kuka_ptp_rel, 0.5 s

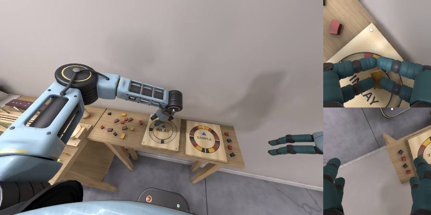R joints 108 103 -85 135 103 -108 -31, 294 -373 207, 0 0 -100, 42 91 0, 112, tips 19 -66 131, 19 66 131, -19 66 131, -19 -66 131. L joints 97 17 -112 96 -103 84 40, 483 81 46, 24 30 -92, 75 -66 -2, 0, tips 19 6 109, 19 -7 108, -19 -12 109, -19 12 109. Torso joints 728. Base. Camera 131 12 546, 65 12 -75, 17 -98 0

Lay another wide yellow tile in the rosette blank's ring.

R: PTP_REL {A1 0.02, A2 -0.10, A3 0.03, A4 0.09, A5 0.06, A6 -0.02, A7 0.19}
L: PTP_REL {A1 -2.37, A2 -6.54, A3 0.62, A4 -6.63, A5 -0.44, A6 -0.92, A7 -2.38}
